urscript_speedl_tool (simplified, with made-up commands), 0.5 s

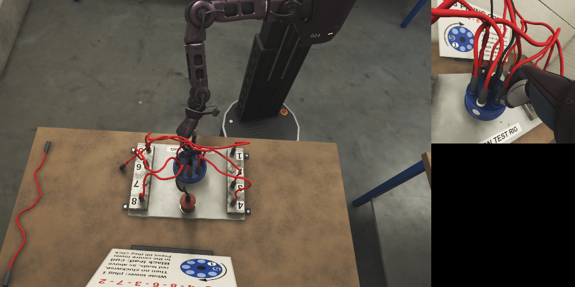R 1 1093 520, 19 91 -37, -68 -15 -72, 9, tips 10 31 104, 17 52 108, 3 54 109, -8 33 55, -18 33 50. Base. Camera 2069, 7 90 44, 100 -8 0

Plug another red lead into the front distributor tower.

speedl(in_tool([-0.009, -0.008, 0.028, -0.01, -0.02, -0.01]), a=5)
rq_move(255)
set_thumb([0.000, 0.000, 0.000])
set_index([0.000, 0.000, 0.000])
set_middle([0.000, 0.000, 0.000])
set_ring([0.000, 0.000, 0.000])
set_little([0.000, 0.000, 0.000])
set_base([0.000, 0.000, 0.000])
